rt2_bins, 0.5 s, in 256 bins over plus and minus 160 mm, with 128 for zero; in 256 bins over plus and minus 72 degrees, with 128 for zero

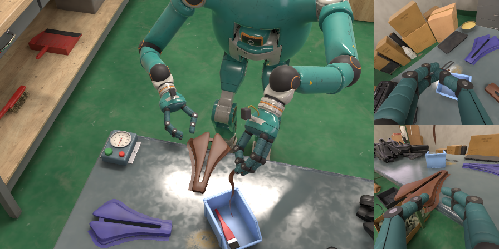R 560 -161 43, 77 57 -28, 60 -80 1, 24, tips 0 -24 144, 12 17 146, -12 18 147. L 819 51 266, 78 -26 -56, -54 -73 -42, 0, tips 0 3 145, 12 -3 148, -12 0 146. Camera 1410 85 1089, -63 -18 -75, -25 97 -2

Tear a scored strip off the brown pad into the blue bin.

0 92 131 95 136 118 125 187 128 130 128 128 128 128 128 130 128 128 131 50 130 134 129 255 128 128 128 128 128 128 128 128 128
